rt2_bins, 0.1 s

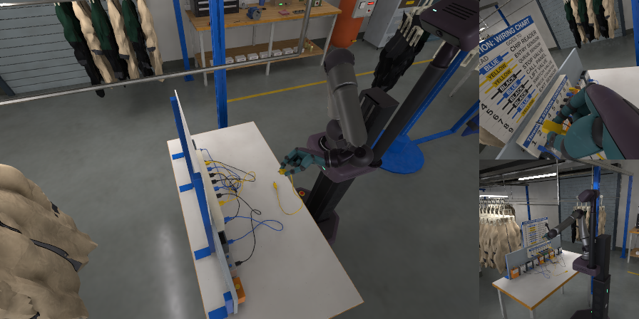R 467 201 459, 86 14 -49, 16 -99 0, 3, tips 16 34 124, 16 60 125, 7 45 62, -10 43 56, -22 42 51. Base. Camera 792 602 1087, -23 -61 -76, -94 34 1

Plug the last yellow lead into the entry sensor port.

0 128 128 128 128 128 128 255 128 126 129 128 130 129 128 128 129 128 128 128 128 128 128 128 128 128
